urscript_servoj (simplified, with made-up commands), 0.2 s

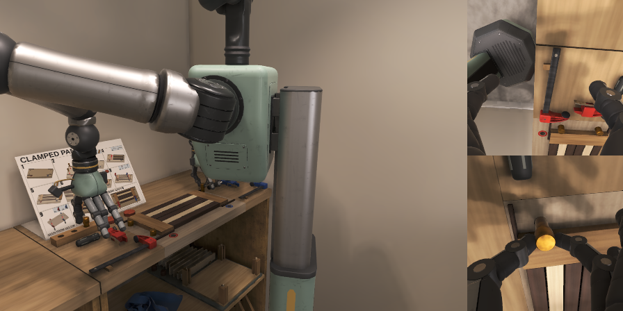R joints 102 91 -124 106 -75 -4 -53, 317 -534 914, -11 2 -99, -91 39 11, 15, tips 0 -17 144, 23 79 145, 0 16 146, -23 79 145. L joints 109 35 -114 128 -71 4 -24, 407 150 1023, 0 1 -100, 91 -41 0, 99, tips 0 59 145, 23 -102 129, 0 -58 146, -23 -102 129. Torso joints 824. Base. Camera -119 852 1413, 20 -95 -24, -98 -21 1
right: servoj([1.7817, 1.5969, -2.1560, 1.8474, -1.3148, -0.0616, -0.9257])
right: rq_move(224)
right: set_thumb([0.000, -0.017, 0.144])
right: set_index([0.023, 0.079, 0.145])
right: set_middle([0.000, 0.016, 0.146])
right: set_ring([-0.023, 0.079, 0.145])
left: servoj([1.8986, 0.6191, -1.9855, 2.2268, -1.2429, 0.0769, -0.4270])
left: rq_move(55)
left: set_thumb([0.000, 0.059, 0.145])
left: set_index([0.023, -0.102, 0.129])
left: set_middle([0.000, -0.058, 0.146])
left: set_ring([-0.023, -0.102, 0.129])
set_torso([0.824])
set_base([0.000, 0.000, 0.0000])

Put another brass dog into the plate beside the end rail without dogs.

right: servoj([1.7623, 1.5853, -2.1678, 1.8347, -1.2834, -0.0615, -0.9295])
right: rq_move(254)
right: set_thumb([0.000, 0.005, 0.134])
right: set_middle([0.000, -0.017, 0.128])
left: rq_move(54)
set_base([0.000, 0.000, -0.0002])
